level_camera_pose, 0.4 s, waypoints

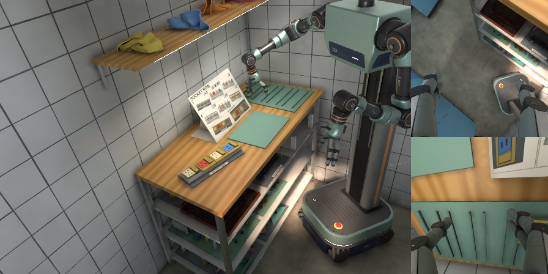R 206 925 1794, 21 98 0, -76 16 63, 97, tips 0 -58 145, 12 56 146, -12 56 146. L 378 843 1016, -28 96 -9, 4 11 99, 126, tips 0 75 145, 12 -74 147, -12 -74 147. Base. Camera 1011, -9 56 82, 99 15 0
R551731698521598500424516563097t500500500i500500500m500500500 L594711504472596491504511599126t500500500i500500500m500500500 B500500500

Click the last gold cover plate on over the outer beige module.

R540732728508600498412508547098t500499500m500501500
